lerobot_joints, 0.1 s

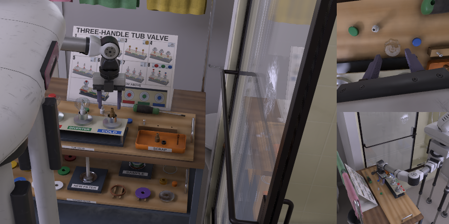R joints -17 97 96 101 84 83 -82, 668 -282 925, 0 0 -100, -3 -100 0, 56. Torso joints 670. Base. Camera -644 -339 1700, 85 -10 -52, -8 -99 7
{"j1.pos": -16.5, "j2.pos": 97.0, "j3.pos": 96.2, "j4.pos": 100.9, "j5.pos": 84.2, "j6.pos": 82.7, "j7.pos": -82.1, "grip.pos": 51, "t1.pos": 670.4, "forward.pos": 0.0, "left.pos": 0.0, "turn_left.pos": 0.0}

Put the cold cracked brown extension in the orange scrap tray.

{"j1.pos": -17.1, "j2.pos": 100.4, "j3.pos": 92.4, "j4.pos": 103.5, "j5.pos": 80.5, "j6.pos": 85.4, "j7.pos": -84.3, "grip.pos": 41, "t1.pos": 670.4, "forward.pos": -0.1, "left.pos": 0.0, "turn_left.pos": 0.0}
